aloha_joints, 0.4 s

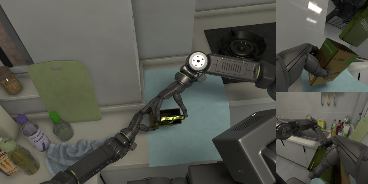R joints 96 9 -82 85 144 -65 -10, 342 155 261, -66 8 -75, -3 99 13, 80, tips 14 -18 100, 18 74 106, 3 75 105, -14 119 84, -29 93 82. L joints -8 88 -24 127 -120 -24 -124, 425 198 124, 24 -89 -38, -85 0 -53, 52, tips 13 -7 104, 18 -72 105, 3 -72 105, -11 -71 102, -23 -70 92. Torso joints 624. Camera -115 212 946, 64 4 -76, -5 -99 -10
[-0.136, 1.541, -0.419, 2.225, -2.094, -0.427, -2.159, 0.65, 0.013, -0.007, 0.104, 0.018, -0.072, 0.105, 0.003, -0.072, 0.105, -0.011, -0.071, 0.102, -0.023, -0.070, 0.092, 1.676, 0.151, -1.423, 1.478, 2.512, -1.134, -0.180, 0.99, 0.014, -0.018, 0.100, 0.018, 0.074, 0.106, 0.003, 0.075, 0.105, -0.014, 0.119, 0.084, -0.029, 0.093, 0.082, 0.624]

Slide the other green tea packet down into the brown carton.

[-0.136, 1.540, -0.419, 2.225, -2.094, -0.428, -2.159, 0.46, 0.012, -0.026, 0.102, 0.017, -0.063, 0.105, 0.004, -0.067, 0.105, -0.010, -0.068, 0.102, -0.023, -0.069, 0.092, 1.580, 0.112, -1.425, 1.348, 2.484, -1.195, -0.323, 0.80, 0.013, -0.015, 0.101, 0.018, 0.068, 0.106, 0.003, 0.070, 0.105, -0.014, 0.119, 0.084, -0.029, 0.095, 0.081, 0.624]
